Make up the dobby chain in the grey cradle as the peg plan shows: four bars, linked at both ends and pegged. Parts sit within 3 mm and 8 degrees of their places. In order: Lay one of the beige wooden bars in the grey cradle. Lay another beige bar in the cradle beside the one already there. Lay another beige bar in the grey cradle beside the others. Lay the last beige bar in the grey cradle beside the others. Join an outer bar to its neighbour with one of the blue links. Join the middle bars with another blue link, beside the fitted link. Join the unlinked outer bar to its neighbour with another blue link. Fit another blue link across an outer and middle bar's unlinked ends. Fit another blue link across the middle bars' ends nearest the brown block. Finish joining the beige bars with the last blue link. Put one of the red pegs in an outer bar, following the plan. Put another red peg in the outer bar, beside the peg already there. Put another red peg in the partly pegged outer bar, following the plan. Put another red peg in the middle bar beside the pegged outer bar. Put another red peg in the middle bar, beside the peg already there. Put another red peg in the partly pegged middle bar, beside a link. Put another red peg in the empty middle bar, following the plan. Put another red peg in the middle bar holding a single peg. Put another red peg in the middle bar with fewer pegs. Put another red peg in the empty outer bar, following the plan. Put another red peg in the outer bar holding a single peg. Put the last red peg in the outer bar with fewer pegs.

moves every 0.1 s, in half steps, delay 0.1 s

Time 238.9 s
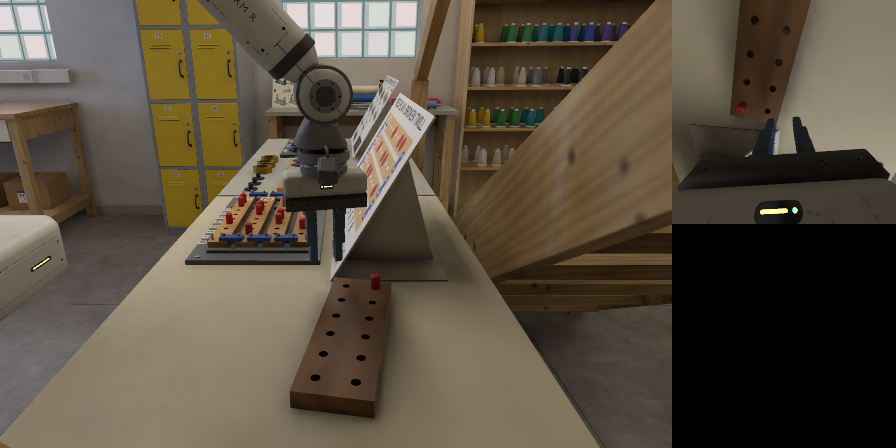C521 R499570401500600501402500483024e429450392

R574506505500492500500
R545510507
R519514504
R504512501
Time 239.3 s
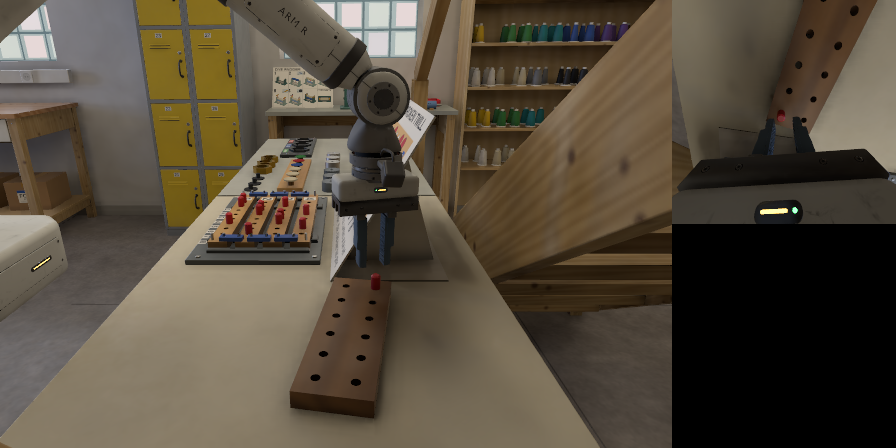C521 R515572400499600500403499477024e438460392

R500506500
hold
hold
R500500500
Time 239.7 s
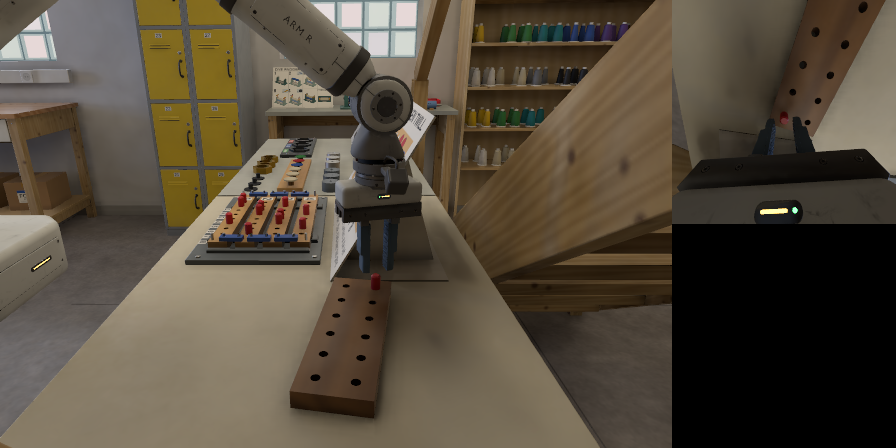C521 R515573400500600500403500477024e439461392

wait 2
R500514500
R500526500
R500532500
R500526500
